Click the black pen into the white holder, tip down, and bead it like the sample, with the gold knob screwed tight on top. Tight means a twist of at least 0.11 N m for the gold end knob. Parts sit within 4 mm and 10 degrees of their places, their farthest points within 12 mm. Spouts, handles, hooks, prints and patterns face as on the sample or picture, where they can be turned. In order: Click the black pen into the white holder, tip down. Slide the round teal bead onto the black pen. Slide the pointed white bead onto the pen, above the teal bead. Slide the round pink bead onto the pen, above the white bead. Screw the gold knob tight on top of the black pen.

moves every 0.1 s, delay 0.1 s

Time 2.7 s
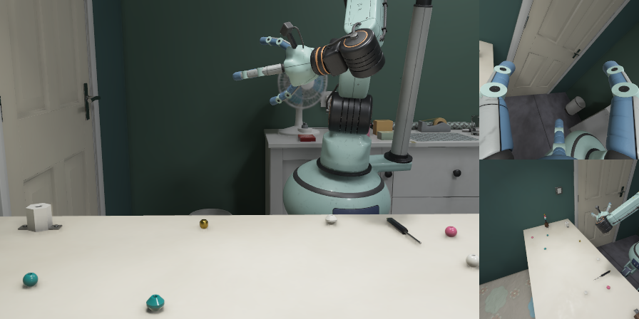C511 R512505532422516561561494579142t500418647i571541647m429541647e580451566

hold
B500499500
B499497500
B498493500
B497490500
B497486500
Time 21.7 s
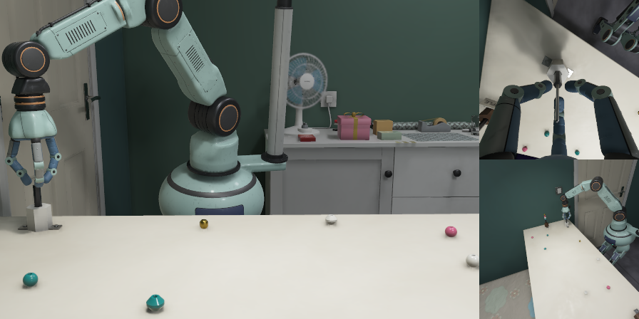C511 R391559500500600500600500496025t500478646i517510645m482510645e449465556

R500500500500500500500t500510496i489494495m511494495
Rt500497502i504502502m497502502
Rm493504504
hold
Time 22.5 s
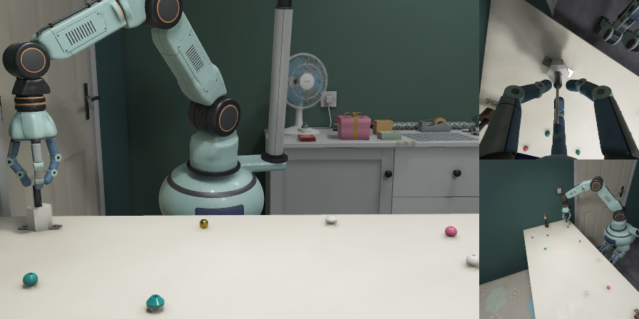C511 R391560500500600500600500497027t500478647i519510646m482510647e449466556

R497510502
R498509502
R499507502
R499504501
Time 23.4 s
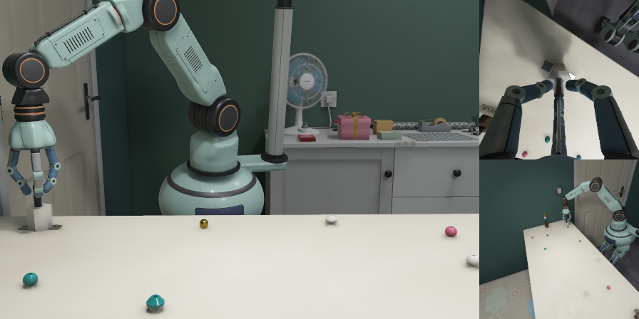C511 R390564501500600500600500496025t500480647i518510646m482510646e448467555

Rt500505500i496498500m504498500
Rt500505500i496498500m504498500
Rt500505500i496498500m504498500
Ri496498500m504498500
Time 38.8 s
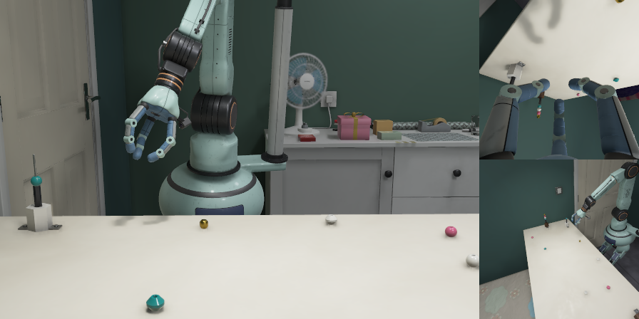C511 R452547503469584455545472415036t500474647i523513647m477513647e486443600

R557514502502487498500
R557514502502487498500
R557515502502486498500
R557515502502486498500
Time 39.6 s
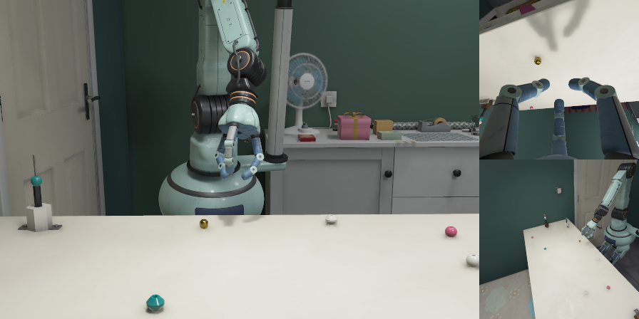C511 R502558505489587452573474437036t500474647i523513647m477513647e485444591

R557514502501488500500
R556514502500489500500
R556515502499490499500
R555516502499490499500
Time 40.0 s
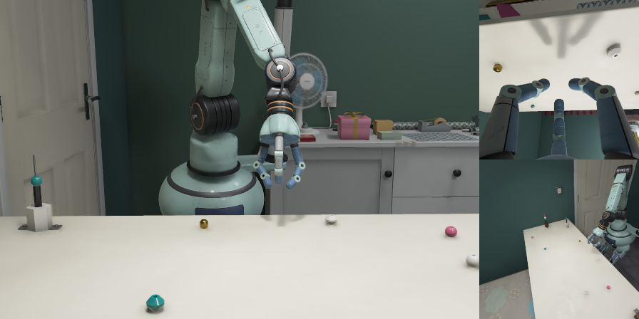C511 R524563505496587451582475449036t500474647i523513647m477513647e490447583

R550518502500491500500
R542518501501493500500
R528516501501495500500
R515512500501497500500
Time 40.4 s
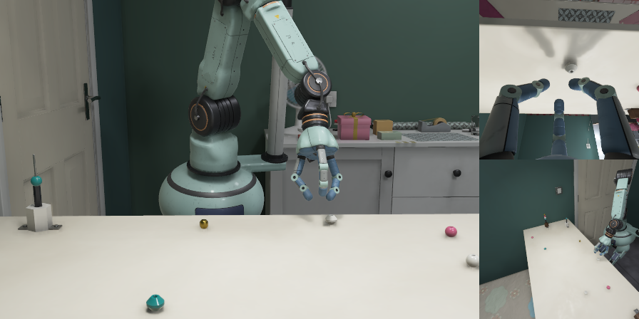C511 R547572506502587451588475460036t500474647i523513647m477513647e503453573

R506506500
R502502500
hold
hold
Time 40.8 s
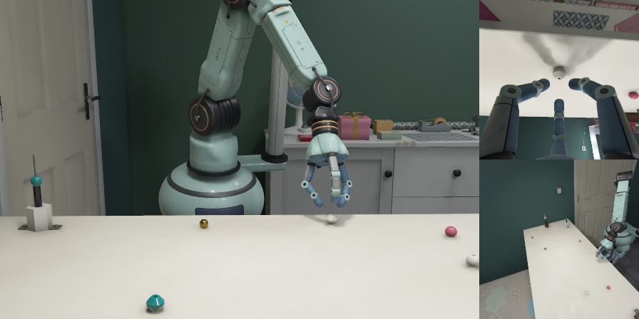C511 R550574506503587452589476461036t500474647i523513647m477513647e505453571

hold
R500504500
R500509501
R500515501
R500518501
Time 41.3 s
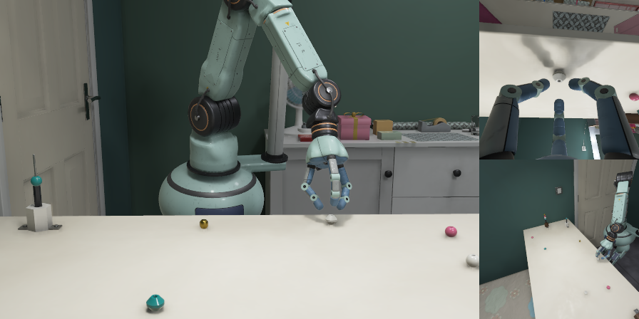C511 R550576506503587452589476461036t500474647i523513647m477513647e506454571

R500515500
R500511500
hold
Rt500504501i496497500m504497500
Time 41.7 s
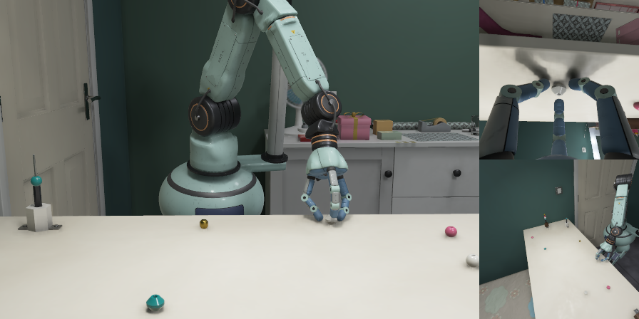C511 R550582506503587451589476461035t500475646i522514647m477513647e509457567

hold
Rt500504501i496496500m504497500
Rt500505500i496497500m505498500
Rt500505500i496497500m505498500
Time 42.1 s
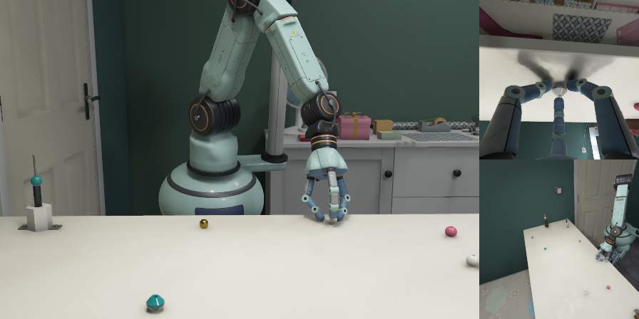C511 R549582506503587452589476461027t500480646i518511647m481511647e509457567

Rt500505500i496497500m505498500
Rt500504500i496497500m500500499
Rt500502499i497498498m505497498
Rt500505497i493495496m509495495
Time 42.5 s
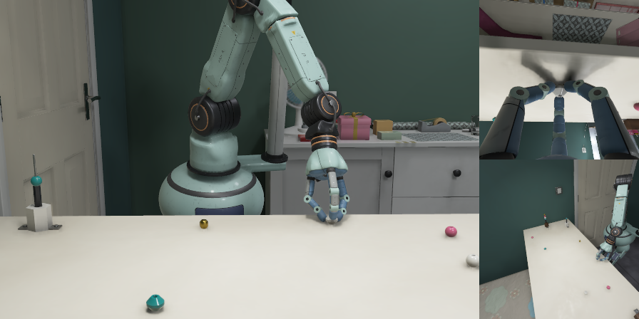C511 R550582506503587451589476461019t500484647i515509647m483510647e509457567

Ri492495495m510494495
R500501500
Rt500503499i495498498m506497498
hold
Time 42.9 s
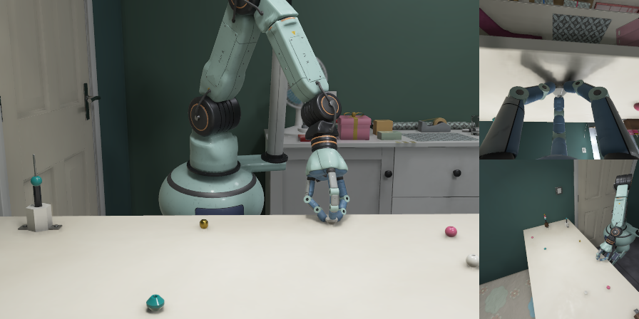C511 R550583506503587451589476461018t500484646i514508646m484509646e509457567

Rt500504498i494497497m508496497
Ri493496497m509495496
R500500500t500505498
R499494500499500500500i493496496
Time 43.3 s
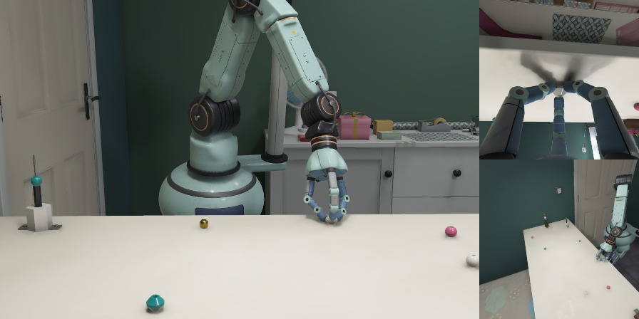C511 R550583506503587451589476461018t500484646i514509646m484509647e509457567

R496487500498501499500
R484479499498503498500t500503498i495498497m506497497
R470475498498505499500i495498498
R457478498499508500500
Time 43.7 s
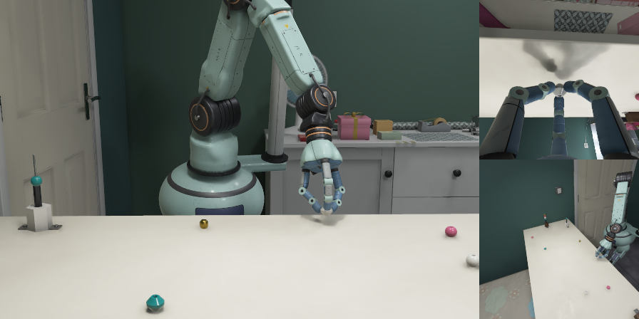C511 R545576506503586449587473459018t500484646i515509646m484509646e505454571

R449483498500510502500i494498498
R446485497501512503500
R445485497501513503500t500504498i493497497m507497497
R444485497501514502500t500505498i492497496m508496496
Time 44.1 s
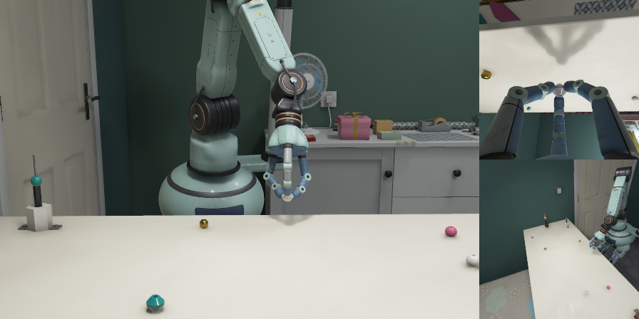C511 R519567505492586450579475444018t500484646i515509646m484509646e491447581

R444485497501514502500i492496496
R444486498501515502500
R443485497501515502500
R444485497501516502500i492497497
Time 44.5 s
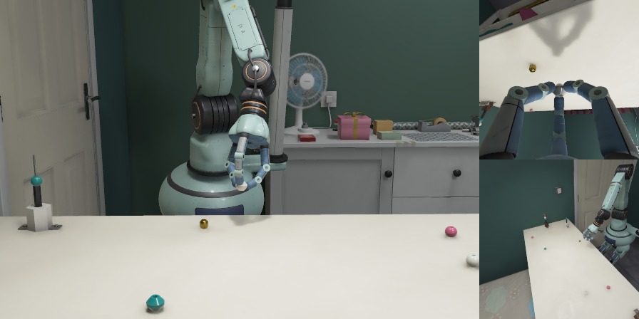C511 R497562505482587454568477430018t500484646i515508646m485509646e486445588

R444485497500516502500
R444485496500517502500
R443485496501517502500
R444485496501516502500
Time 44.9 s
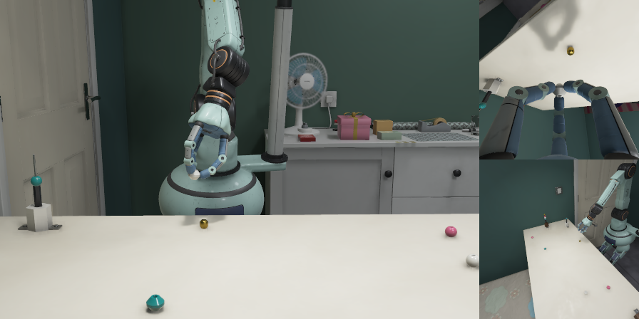C511 R470554504469587461548479415018t500484646i515508646m485509646e485444593

R443485497500517502500
R444486497500517501500
R443486496500516501500
R443485496500515500500
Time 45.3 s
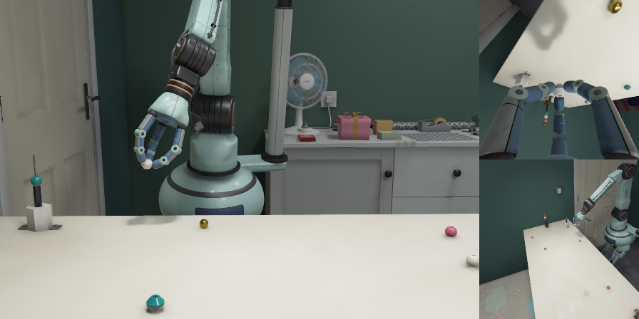C511 R448549503461587469529479406018t500484646i515508646m485509646e485444592

R442485497500515500500
R443486497500514500500
R443486497499513499500
R442487497499512498500
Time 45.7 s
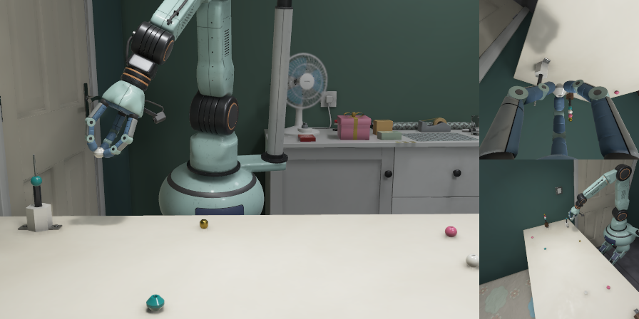C511 R423542503457587478508479403018t500484646i515508646m485509646e483445586

R443489497499511499500
R446492497498510500500
R454495497498508500500
R467497499499505501500
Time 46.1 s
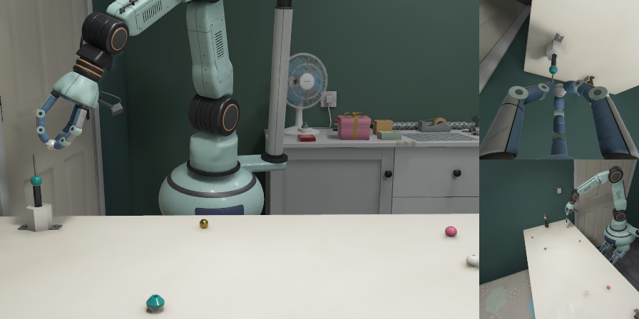C511 R399538502456588482492477403018t500484646i515508646m485509646e476448577

R481499499499503501500t500504499i492498497m506496498
R492500499499502501500t500503499i493499497m505497498
R497500500
R499500500500500501500i494498497
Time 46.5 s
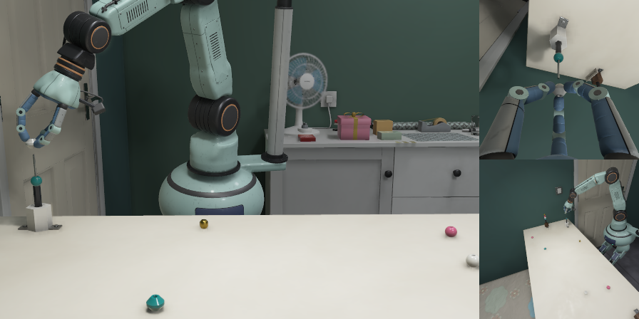C511 R391538502454587484488476404018t500484646i514509646m484509647e471450573

hold
hold
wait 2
R500503500
R500506501
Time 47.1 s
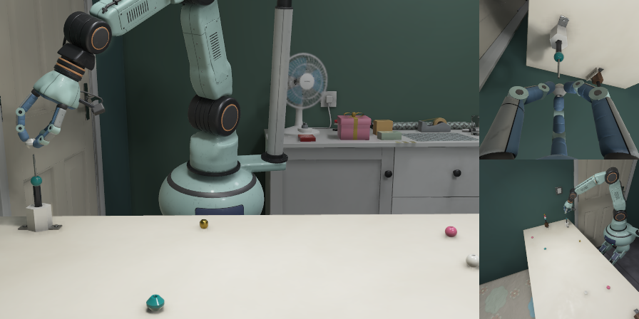C511 R391537502454587483488475404018t500484646i514509646m484509647e471450573

R500509501i495497498
R499511501
R500512500
R500511500
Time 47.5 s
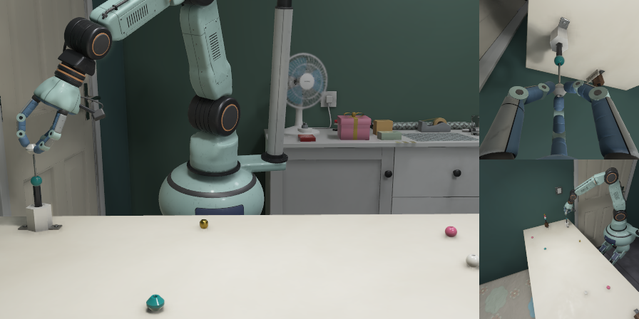C511 R391541502454587484488476404018t500484646i515509646m484509647e471451572

R499514500
R499517500
R500519500
R500518500
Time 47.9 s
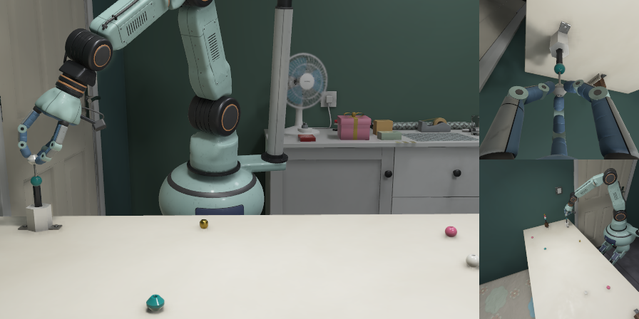C511 R391547502454587484488476404018t500484646i515508646m484509646e469452570

R499514500
R499508500
R500504500
hold
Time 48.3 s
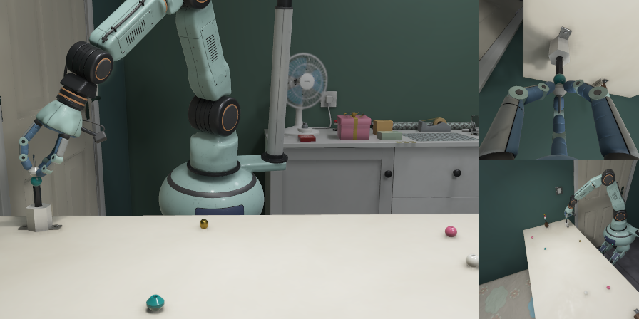C511 R391553502454587483488475404018t500484646i515508646m484509646e468453568

Rt500505498i493497497m508497497
Ri492496496m509496496
R499501500t500504498i494497497m507497497
Rt500501499i498499499m502499499
R499500500t500499500i501501500m499501500
R499499500t500496500i503502500m497502500
R499498500t500495500i504503500m495503500
R500494500499500500500t500493500i505503500m495503500
R500487500498500501500m497502500
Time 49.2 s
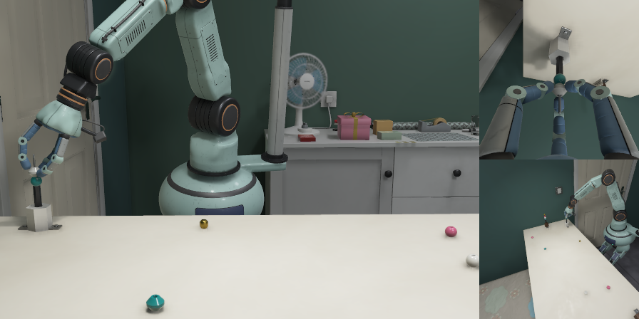C511 R391553502454587483488475404026t500480646i518511646m481511646e468452569

R501475500496500503500
R503465500494499505500
R512465500494497504500
R523474499496495503500
